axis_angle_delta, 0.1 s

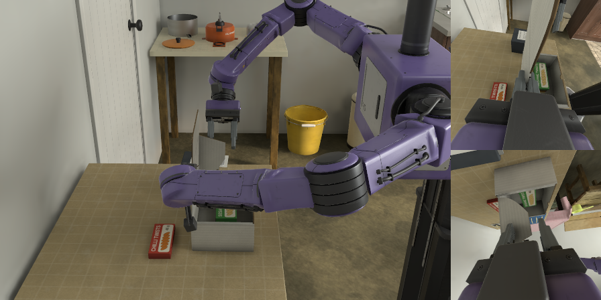R 494 -110 188, 1 71 -71, -100 0 -1, 52. L 558 90 184, -4 -88 -47, -100 6 -3, 8. Base. Camera 452 1152 816, 2 -89 -46, -100 -2 0

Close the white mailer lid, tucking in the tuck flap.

right position: -2.1 1.5 -1.2; rotation: 0.00 -1.00 0.07 3.2; gripper: 5.1
left position: -1.6 -0.1 -0.4; rotation: 0.00 -1.00 0.07 10.1; gripper: 0.0
base: 0.0 0.0 0.0
